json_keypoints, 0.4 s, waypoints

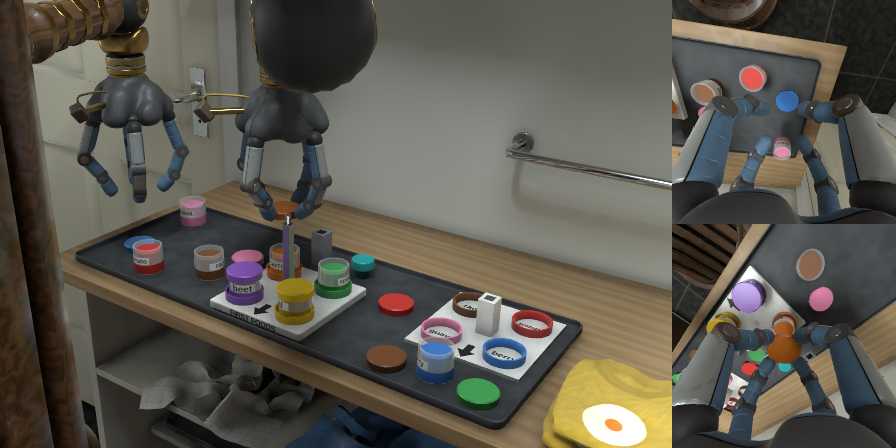R 561 74 137, 0 0 -100, 100 -9 0, 46, tips 0 -32 178, 33 0 178, 0 33 178, -32 0 178. L 540 348 122, 0 0 -100, -74 67 0, 61, tips 0 40 179, 41 0 179, 0 -40 179, -40 0 178. Base. Camera -342 -539 571, 80 46 -39, 50 -86 1
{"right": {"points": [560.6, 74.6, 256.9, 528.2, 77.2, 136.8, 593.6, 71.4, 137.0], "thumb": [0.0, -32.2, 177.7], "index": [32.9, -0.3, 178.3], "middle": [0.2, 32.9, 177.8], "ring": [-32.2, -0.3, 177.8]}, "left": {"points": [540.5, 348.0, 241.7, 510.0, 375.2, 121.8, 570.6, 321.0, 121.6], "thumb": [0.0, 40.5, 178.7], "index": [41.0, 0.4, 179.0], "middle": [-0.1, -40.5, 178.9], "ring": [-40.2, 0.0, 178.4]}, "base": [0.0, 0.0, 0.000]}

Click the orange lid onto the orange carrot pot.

{"right": {"points": [557.4, 71.5, 248.2, 534.7, 75.3, 127.7, 585.1, 70.9, 128.7], "thumb": [0.0, -26.2, 175.0], "index": [22.3, -0.3, 173.8], "middle": [0.2, 23.6, 173.9], "ring": [-22.5, -0.3, 173.6]}, "left": {"points": [540.2, 348.4, 241.7, 509.8, 375.4, 121.8, 570.1, 321.4, 121.7], "index": [41.1, 0.4, 179.0], "middle": [-0.1, -40.6, 178.8], "ring": [-40.3, 0.0, 178.4]}}
